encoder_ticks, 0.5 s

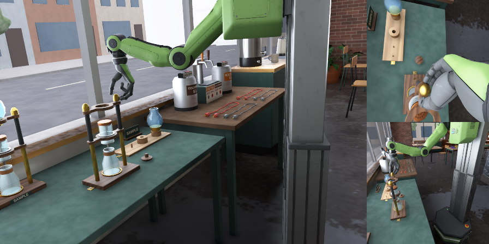R joints 43 4 68 -111 138, 633 -204 353, 46 34 -82, -62 -54 -57, 35, tips 15 22 124, 24 72 125, 7 72 125, -10 40 66. Torso joints 884. Base. Camera 3 1015 595, 26 -93 -28, -97 -25 -7
2538,2093,2817,787,3614,35,15,22,124,24,72,125,7,72,125,-10,40,66,884,0,0,2048

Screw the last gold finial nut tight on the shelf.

2611,2117,2677,866,2892,35,15,22,124,24,71,125,6,72,125,-10,40,65,884,0,0,2048
